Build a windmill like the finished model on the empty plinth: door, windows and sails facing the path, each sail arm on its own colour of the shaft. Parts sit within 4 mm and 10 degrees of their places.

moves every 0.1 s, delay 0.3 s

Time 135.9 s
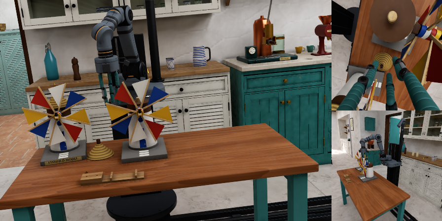C514 R432583647501600508592502460043e446490695

R486528503509505501500
R490521503506504501500
R491518502505503501500
R490518501505503501500
R489518501503502501500
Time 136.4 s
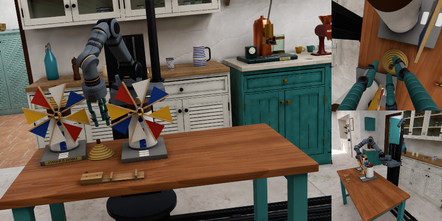C514 R419604648503594533586515451043e433503671

R489517501502501501500
R493510501
hold
hold
hold
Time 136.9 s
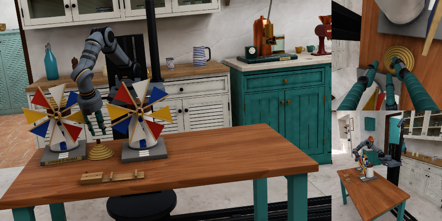C514 R413614649503591541583520449043e427511663

hold
R500506501500500500495
R500512503
R499515502
R498514501
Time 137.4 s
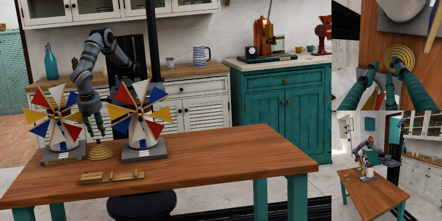C514 R413614649503591541583520449043e427512663

R498512500
R498509500
R499506500
R499504500
R500502500
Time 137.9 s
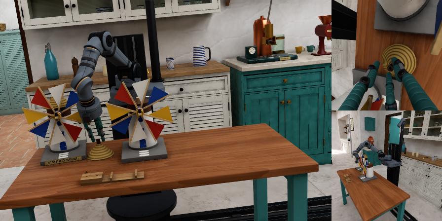C514 R412621650503591541583521449038e426515661

hold
R500500500500500500477
hold
hold
hold
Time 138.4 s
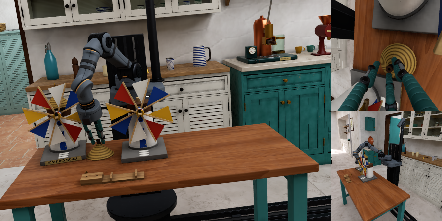C514 R412623650503591541583521449038e425516660

hold
hold
hold
hold
R503491501
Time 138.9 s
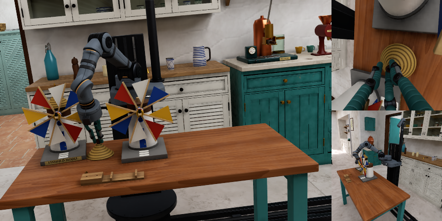C514 R412623650503591541583521449021e425516660

R507483502
R512478505
R516476508
R517476509
R516475510
R514475511
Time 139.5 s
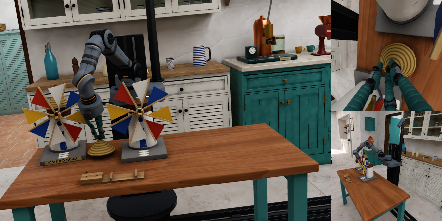C514 R415617651503591540583520449021e428512663

R512474512
R511474512
R510473513
R506470515
R501467516
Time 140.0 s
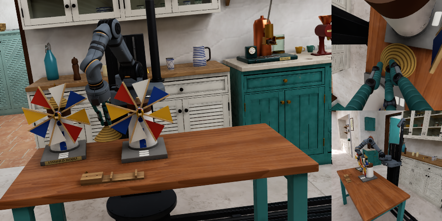C514 R423603657503592540583520448021e435502673

R499463517
R500460518
R502455518
R506452516e510491523
R514457508e511495515
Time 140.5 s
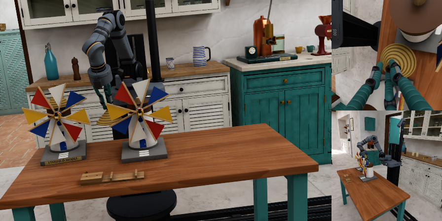C514 R425586665503592540583520448021e439493686

R523466500
R526477493
R526485490
R527489489
R527491489
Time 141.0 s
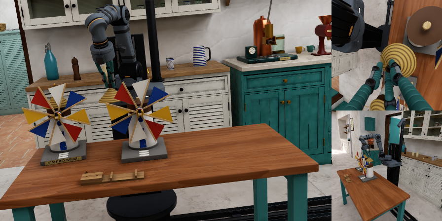C514 R431563671502592540583520449021e444488698

R524495490500500500500
R518499492
R510501496
hold
hold
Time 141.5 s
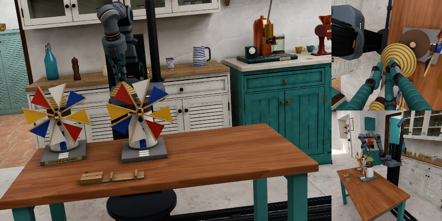C514 R445557666502591541583521449021e449489694

hold
R509501495
R518503491
R522504490
R521504490500500501500
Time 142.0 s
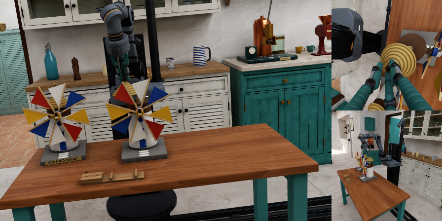C514 R448557665502591541583521449021e450490694

R519503490
R518503490
R512504493
R504505498
R500505500
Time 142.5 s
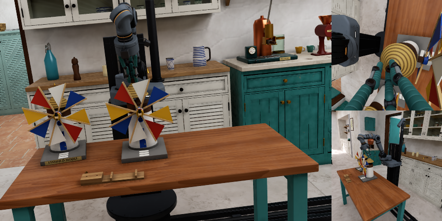C514 R459559660501591542583522449021e455492688

R499505500
R500508500
R500511501
R500509501
R500505500
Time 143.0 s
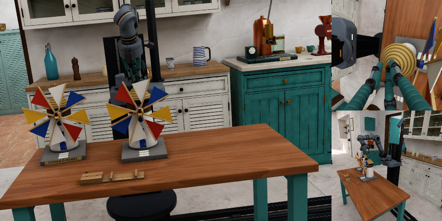C514 R462561658502591541583522449021e457493687

R500503500
hold
hold
R500500500500500500517
hold
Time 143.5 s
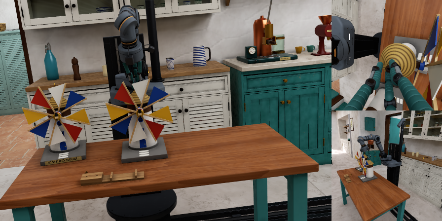C514 R462566659502591541583522449021e458493687

hold
hold
hold
hold
hold
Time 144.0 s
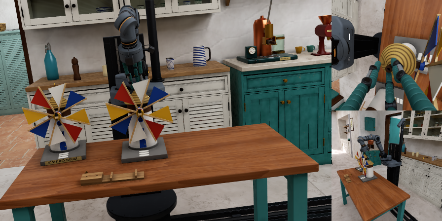C514 R462566659502591541583522449036e458493687

hold
R500490500
R499479500500500500514
R492476497
R483479493
R468486486498499500500
R454493480497498499500
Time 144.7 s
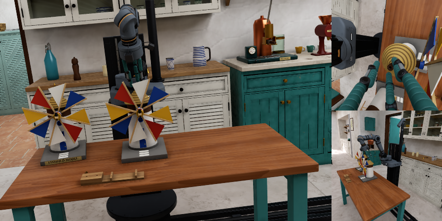C514 R462561659502591541583522449038e457493687

R446499475496498499500
R444505469495497500500
R450511463495497500500
R457516458494497500500
R463523454494497500500
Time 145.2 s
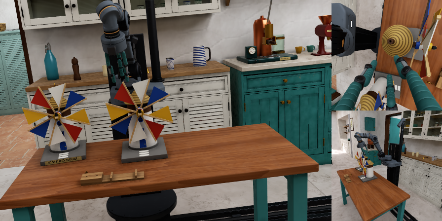C514 R443555650501593537584518450052e444495681

R469529453494496500500
R476537456493496500500
R480545460493497500500
R485550465493497500500e499529482
R487554468492496500500e504527487
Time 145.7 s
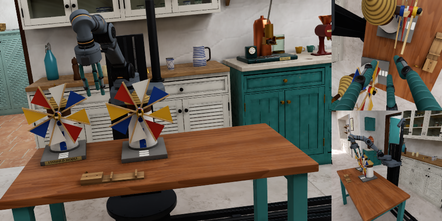C514 R420565627500596528587513453052e429508662

R490557472492496500500
R491558476492497501500
R491560478493497501500
R493559479493497500500
R494556481494498500500
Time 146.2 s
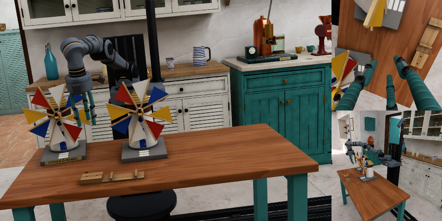C514 R412593609500598518591508458052e427525652

R495550484495499501500
R497538489497499501500e501527496
R500525494e501519497
R501512497e502508500
Re502502501
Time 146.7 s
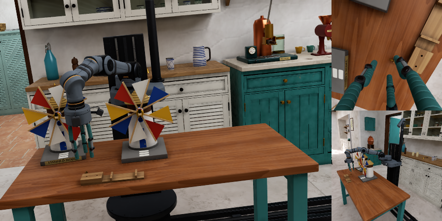C514 R407624599499600510592505461052e426542648

hold
hold
R500506500499500500472
R500511500
R500513500
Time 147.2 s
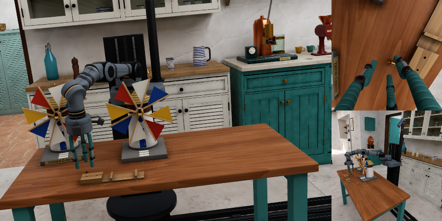C514 R407631598499600508592504462052e426547647

R500513500
R500511500
R500509500
R500507500
R500505500
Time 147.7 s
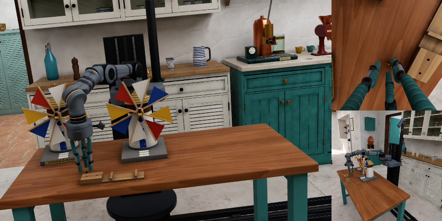C514 R407636598499600507592504462027e426550647

R500503500
hold
hold
R500501500500500500484
hold
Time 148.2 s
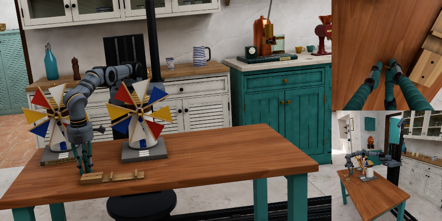C514 R407639598499600507592504462024e426552647

hold
hold
hold
hold
hold
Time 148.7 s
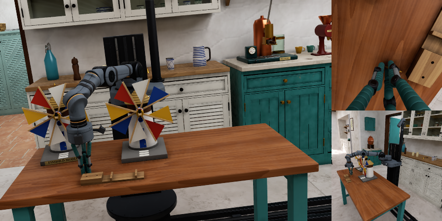C514 R407640598499600507592504462012e426552647

hold
R500490500
R501478501
R505462502
R510452504
R516445507501500500500
R520442509e516466511
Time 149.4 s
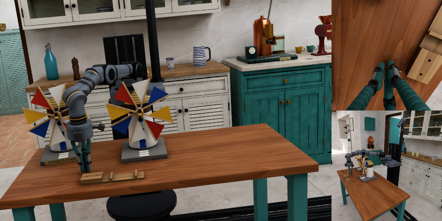C514 R407635598499600507592504462012e426548648

R523441510501495504500e525466512
R525443510501489510500e535462515
R527444511503482518500
R526443512504476524500
R527443512506474527500
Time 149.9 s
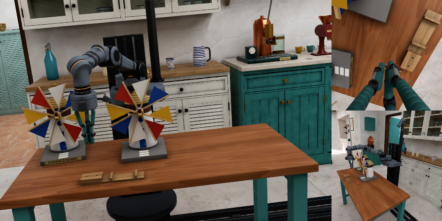C514 R416605602496600506593506464012e435529654

R527443513509474528500
R527444515512475529500
R528445517513477530500
R530446520515479530500
R532448524518481530500
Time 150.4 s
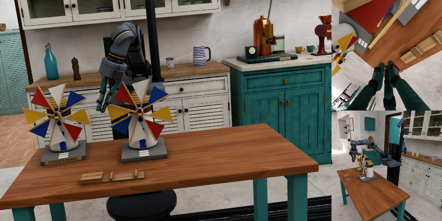C514 R430574608454589501588546507012e462511666

R532455531520483530500
R533462538521485531500
R534471546522488532500
R533482551522491531500
R529495553522494530500
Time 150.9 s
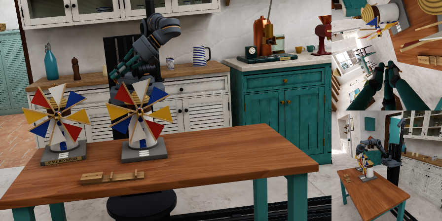C514 R446547621415552494542574552012e484505679

R525508553521497528500
R519523543515500520500
R513534531508501510500
R506533517504501504500e519520498
R503524507
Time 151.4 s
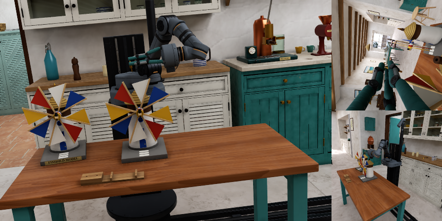C514 R461539649401502488491557582012e503505695

R501512503
R500504500500500498500
hold
hold
R497501500
